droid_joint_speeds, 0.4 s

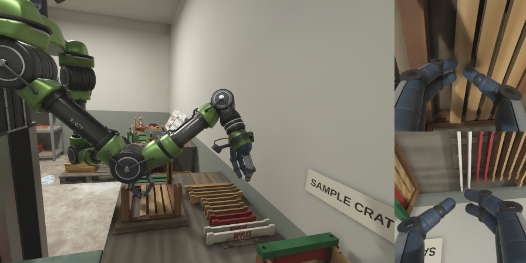R joints 5 40 91 -37 -105 -109, 700 -331 250, 29 4 -96, -3 100 4, 12, tips 0 -15 145, 12 14 146, -12 14 146. L joints -50 -7 120 -34 -81 -135, 384 -26 46, 11 0 -99, 99 0 11, 8, tips 0 13 144, 12 -12 146, -12 -12 146. Torso joints 619. Base. Camera 393 -850 490, 26 95 -18, 97 -25 6

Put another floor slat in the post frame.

[0.00, 0.00, 0.00, 0.00, 0.00, 0.00, 0.90, 0.000, 0.000, 0.000, 0.000, 0.000, 0.000, 0.000, 0.000, 0.000, 0.07, 0.06, -0.04, 0.13, -0.07, -0.07, 1.00, 0.000, 0.000, 0.000, 0.000, 0.000, 0.000, 0.000, 0.000, 0.000, 0.000, 0.000, 0.000, 0.000]
